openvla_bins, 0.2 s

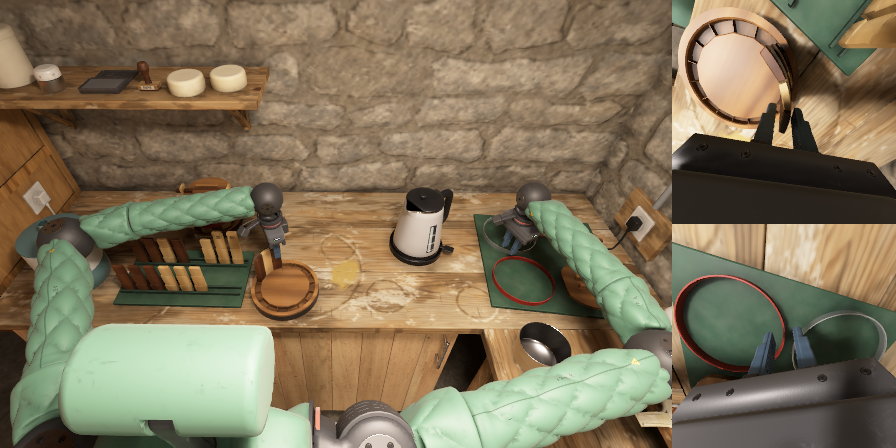R 558 75 1196, 0 71 70, -36 -65 67, 26. L -184 82 1139, 0 71 70, -38 -65 66, 22. Base. Camera 1873, 0 -71 -70

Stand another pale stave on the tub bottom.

128 128 128 128 128 128 60 128 124 124 128 128 128 52 128 128 128
